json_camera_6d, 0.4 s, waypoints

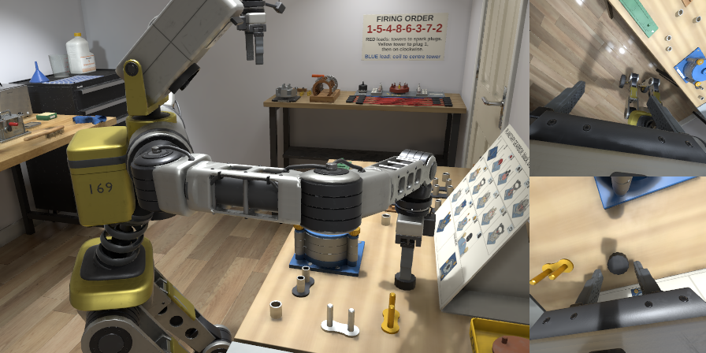R 287 179 929, 2 94 35, 34 -33 88, 55. L -29 -337 1307, 3 94 35, 24 33 -91, 110. Base. Camera 1366, -3 -94 -35
{"right": {"position": [0.287, 0.179, 0.929], "rotation": [-0.939, -0.097, 0.329, 0.342, -0.333, 0.879], "gripper": 0.055}, "left": {"position": [-0.029, -0.337, 1.307], "rotation": [0.971, -0.109, 0.212, 0.237, 0.331, -0.914], "gripper": 0.110}, "base": [0.000, 0.000, 0.000]}

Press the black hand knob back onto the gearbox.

{"right": {"position": [0.287, 0.210, 0.942], "rotation": [-0.939, -0.089, 0.332, 0.342, -0.335, 0.878], "gripper": 0.056}, "left": {"position": [-0.029, -0.337, 1.307], "rotation": [0.971, -0.109, 0.212, 0.237, 0.331, -0.914], "gripper": 0.110}, "base": [0.000, 0.000, 0.000]}
